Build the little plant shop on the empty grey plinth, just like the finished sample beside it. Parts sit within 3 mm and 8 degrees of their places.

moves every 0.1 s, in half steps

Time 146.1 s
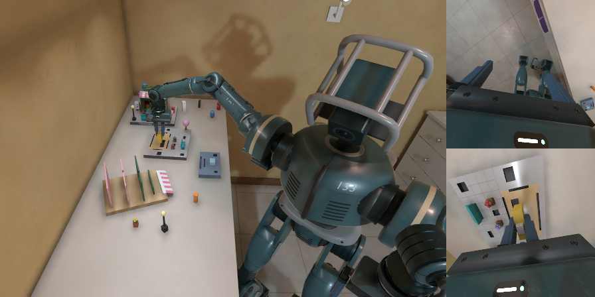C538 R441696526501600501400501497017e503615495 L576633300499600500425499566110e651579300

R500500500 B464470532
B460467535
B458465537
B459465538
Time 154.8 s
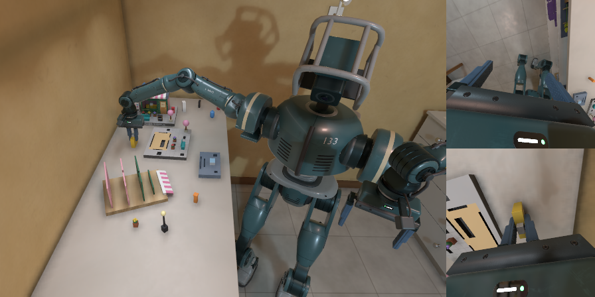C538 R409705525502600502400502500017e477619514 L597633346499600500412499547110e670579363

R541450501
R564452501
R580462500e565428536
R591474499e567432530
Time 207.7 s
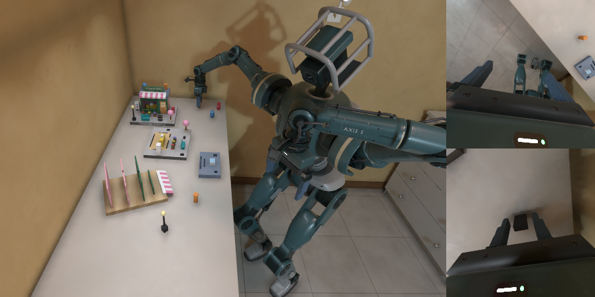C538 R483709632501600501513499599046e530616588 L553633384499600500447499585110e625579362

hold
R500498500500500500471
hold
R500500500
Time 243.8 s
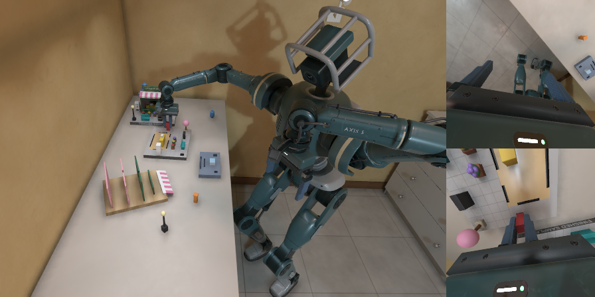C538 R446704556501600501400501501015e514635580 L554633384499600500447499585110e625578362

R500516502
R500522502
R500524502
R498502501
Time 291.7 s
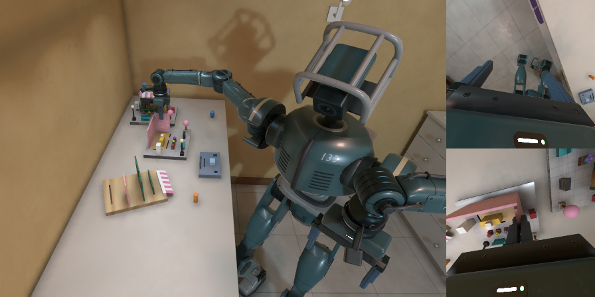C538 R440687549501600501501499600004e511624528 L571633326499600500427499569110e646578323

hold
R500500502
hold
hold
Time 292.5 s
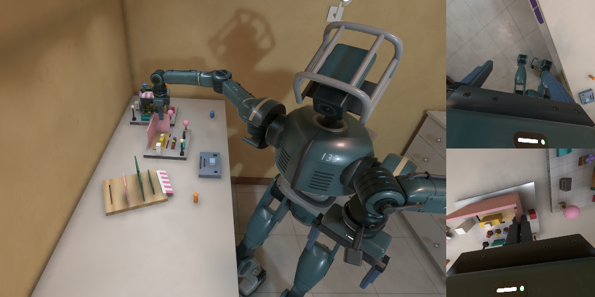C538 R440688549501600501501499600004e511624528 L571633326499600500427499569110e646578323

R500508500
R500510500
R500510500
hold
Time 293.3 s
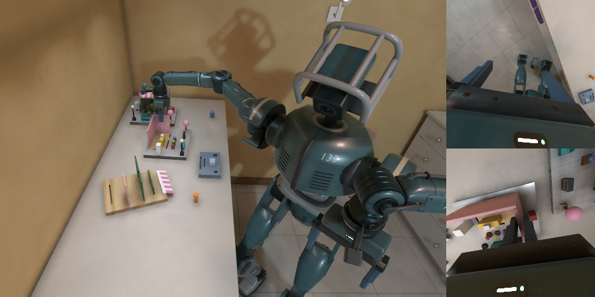C538 R440690549501600501501499600018e511625528 L571633326499600500427499569110e646578323

hold
hold
hold
hold
hold
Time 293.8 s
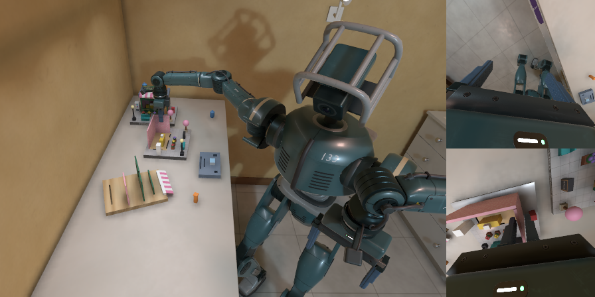C538 R440690549501600501501499600018e511625528 L571633326499600500427499569110e646578323

hold
R500474500
R501448496500500500507e505494503
R500434482500506500500
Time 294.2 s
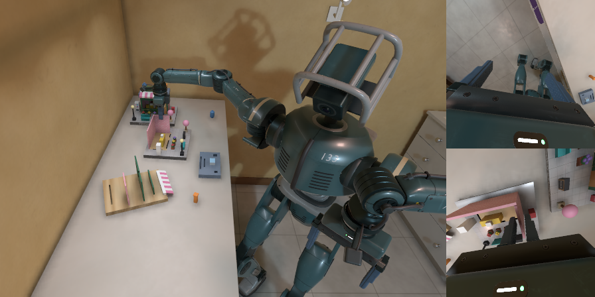C538 R441684549501600501501499600018e512624528 L571633326499600500427499569110e646578323

R495436462500512500500
R492446437500518500500
R492456414500524500500
R490466401499528498500
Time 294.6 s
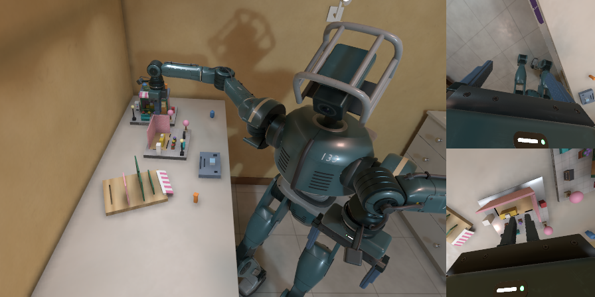C538 R439672536501600502514498599022e513621529 L571633326499600500427500569110e646579323

R489476397499530498500
R488486394498530500500
R488490392498530500500
R488494392498530500500
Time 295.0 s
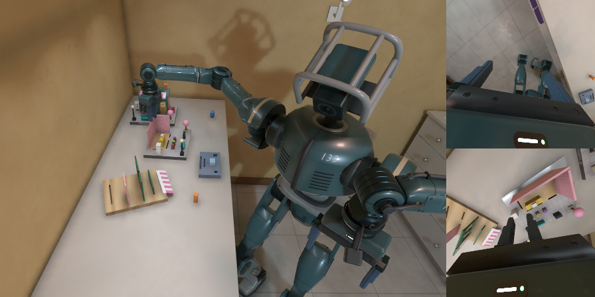C538 R436668513501600501535498594025e509620526 L571633326499600500427500569110e646578323

R488496392500532500500
R490498395500532498500
R490500395500530498500
R488502394500530500500
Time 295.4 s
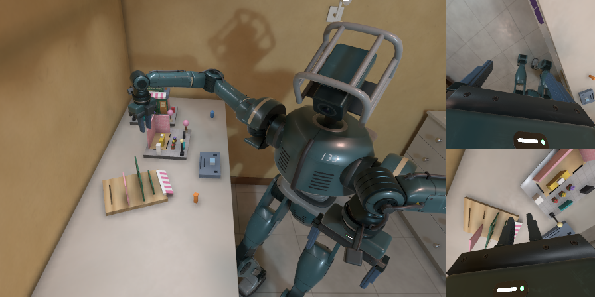C538 R433668490502600502555498583025e500622521 L571633326499600500427500569110e646579323

R488504394500532500500
R488504394498532500500
R488506394498530500500
R488508394500530500500
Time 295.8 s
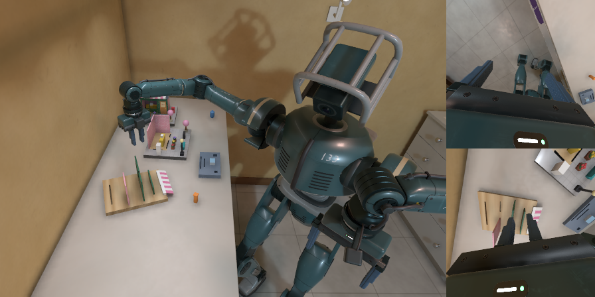C538 R430669468502600501573498568025e488626512 L571633326499600500427500569110e646579323

R488510394500532500500
R488514394500532500500
R487518396500530500500e454518432
R491526407500526500500
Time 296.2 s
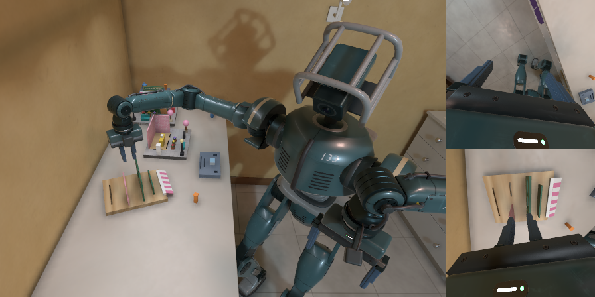C538 R428672445502600502587498550025e478631497 L571633326499600500427500569110e646578323

R492530422500522500500
R494534447500516500500
R497532470500508502500
R498520489500504502500
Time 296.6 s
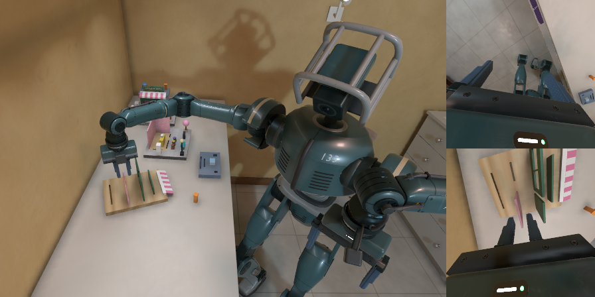C538 R426679433502600502592498539025e473634488 L571633326499600500427499569110e646578323

hold
hold
hold
R499508504
R497518505
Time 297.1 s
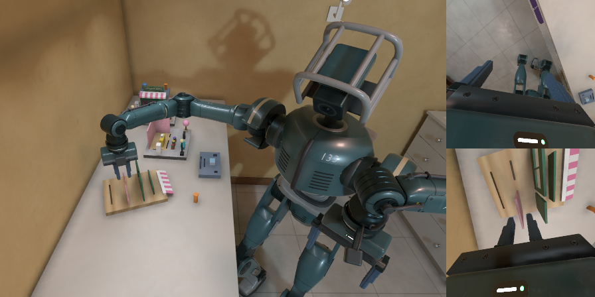C538 R426681433501600502592498538025e473635488 L571633326499600500427499569110e646578323

R495526505
R497530503500502502500
R500532502
R500530500
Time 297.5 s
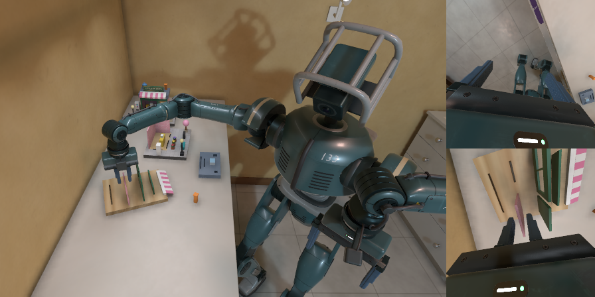C538 R426687433500600501593499538025e474636489 L571633326499600500427499569110e646579323

R500524500
R500516500
hold
R500502500
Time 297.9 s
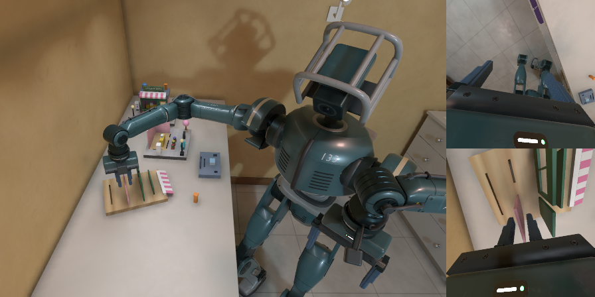C538 R425691433500600501593499538025e474637489 L571633326499600500427499569110e646578323

R500500500500500500475
hold
hold
hold
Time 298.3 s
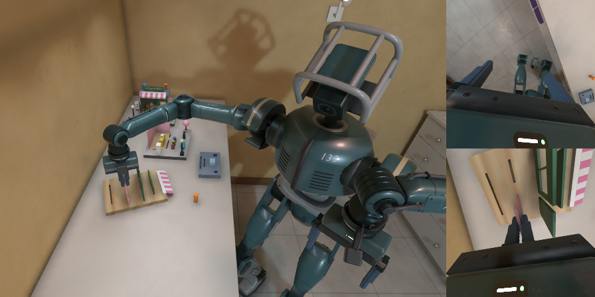C538 R425691433500600501593499538005e474637489 L571633326499600500427499569110e646578323

hold
hold
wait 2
R500478500
R500452500
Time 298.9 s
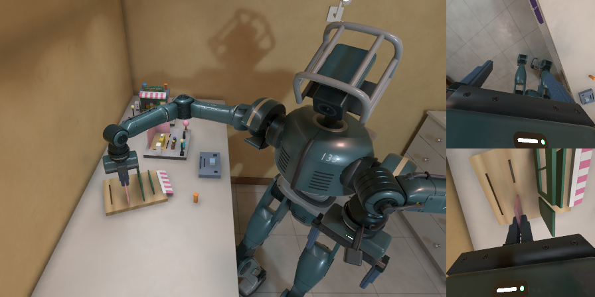C538 R425689433500600502593499538004e474636489 L571633326499600500427499569110e646578323

R500422500
R500404502500498500500
R502402509500494500500
R505410522500490500500
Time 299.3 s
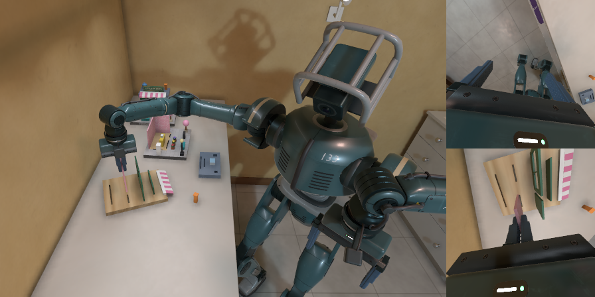C538 R426670434500600501592499539004e473633488 L571633326499600500427499569110e646578323

R509428547500480500500
R512446571500470498500
R515464584500464498500
R516480588500462500500
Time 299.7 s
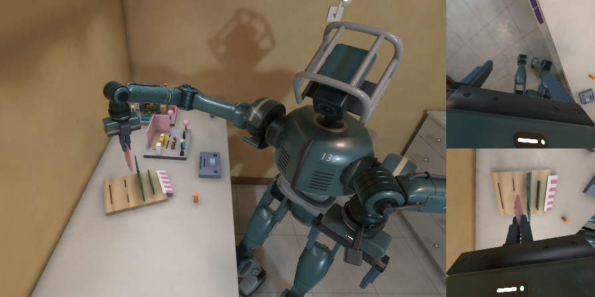C538 R428658447501600501582499557004e477629496 L571633326499600500427499569110e646578323

R518492590500462500500
R518498590500462498500
R518502590500462498500
R516506590500462500500
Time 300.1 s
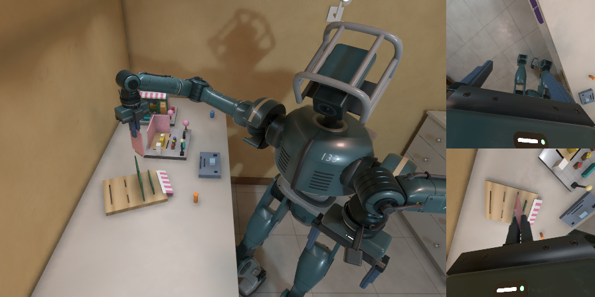C538 R432657467501600501563498577004e487626510 L571633326499600500427499569110e646579323

R516510590500462500500e551492553
R516512590500460500500
R516514590500460500500
R518520590502462500500
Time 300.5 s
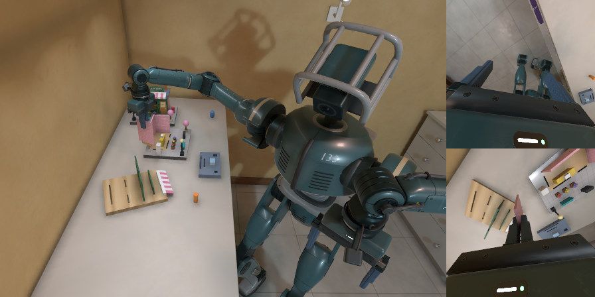C538 R436659486501600501538499592004e498624520 L571633326499600500427499569110e646579323

R518526590502462500500
R516534590500462500500
R513548583500464500500e543502525
R512562573500468500500
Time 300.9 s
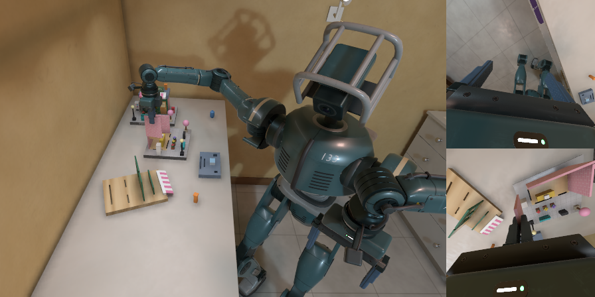C538 R440667505502600501511498599004e509623527 L571633326499600500427499569110e646579323

R509574549500478500500
R506578526502488500500
R502566509
R500546502
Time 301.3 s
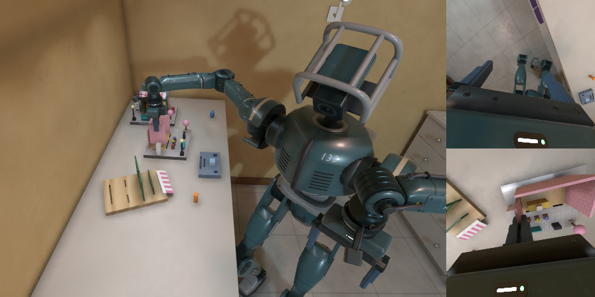C538 R441681513502600502500498600004e513623529 L571633326499600500427499569110e646579323

R500524500
hold
hold
hold
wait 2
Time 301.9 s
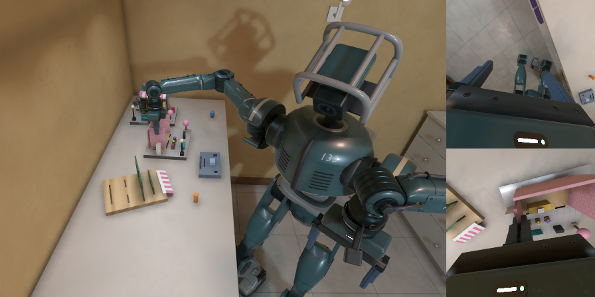C538 R441685513501600502500498600004e513624529 L571633326499600500427499569110e646579323

R496500501498500500500
R489502502
R492504500
R496506499
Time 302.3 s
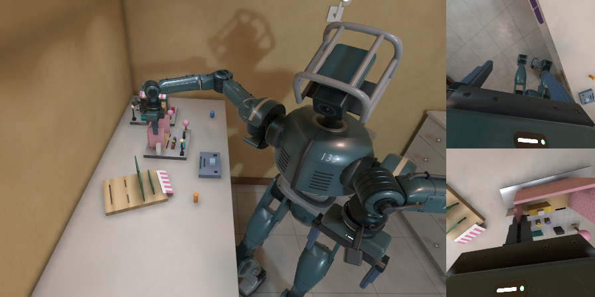C538 R440686513502600501500499600004e512624528 L571633326499600500427499569110e646579323

R498506500
R498506500
R500504500
R500504500
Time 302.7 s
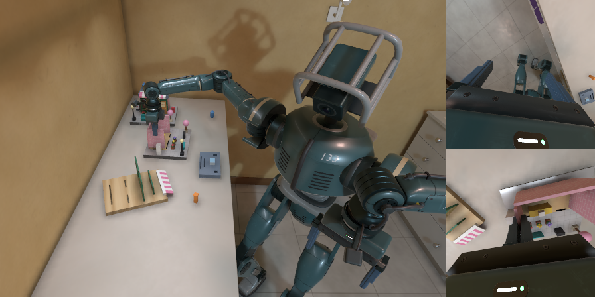C538 R440687513502600501500499600004e511624528 L571633326499600500427499569110e646579323

hold
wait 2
R502500500
R502502500
hold
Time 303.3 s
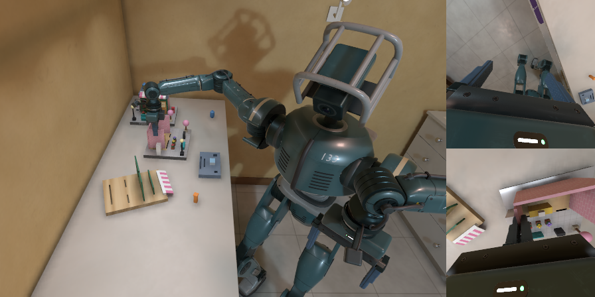C538 R440687513502600501500499600004e511624528 L571633326499600500427499569110e646579323

R500502502
hold
hold
R498502500
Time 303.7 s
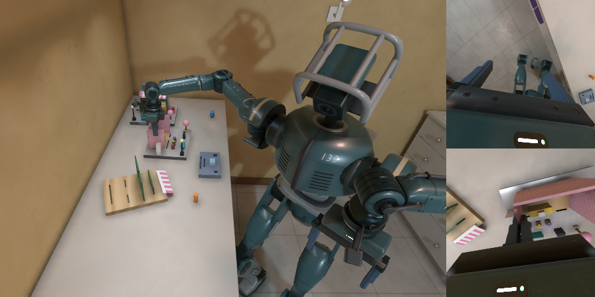C538 R440687513502600501500499600004e511624528 L571633326499600500427499569110e646579323

R498504500
R500506500
R500506500
R500508500
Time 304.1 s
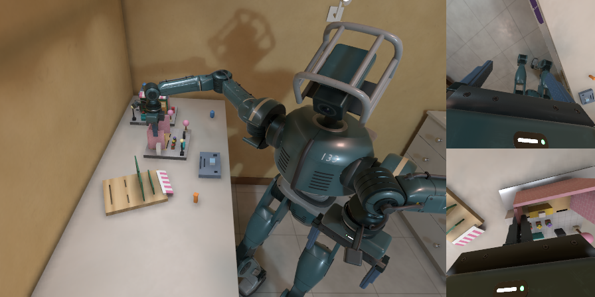C538 R440688513502600501500499600004e511624528 L571633326499600500427499569110e646579323

R500508500
R500508500
R500506500
hold
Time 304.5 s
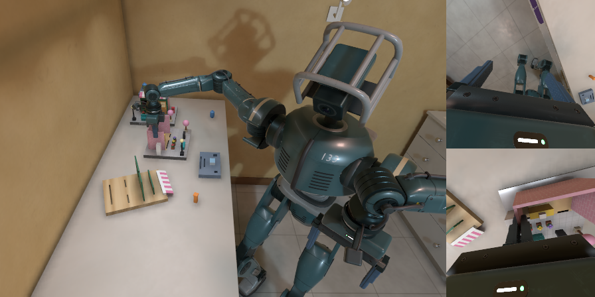C538 R440690513502600501500499600004e511624528 L571633326499600500427499569110e646579323

hold
R500500500500500500514
hold
hold
hold
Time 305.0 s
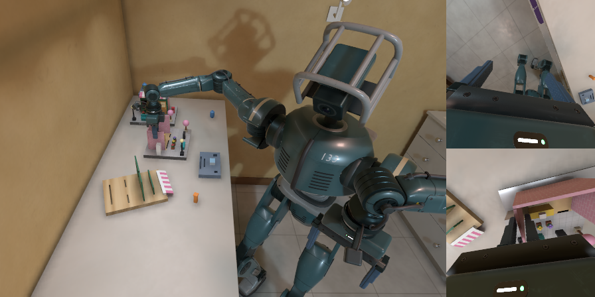C538 R440690513502600501500499600018e511624528 L571633326499600500427499569110e646579323

hold
hold
hold
hold
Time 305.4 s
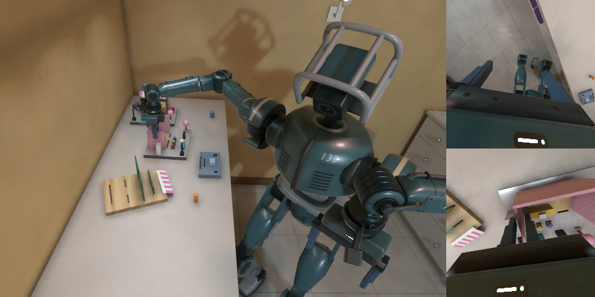C538 R440690513502600501500499600018e511624528 L571633326499600500427499569110e646579323

R500496500
R500474500
R501448496500504500507
R498430481500512500500e500504500
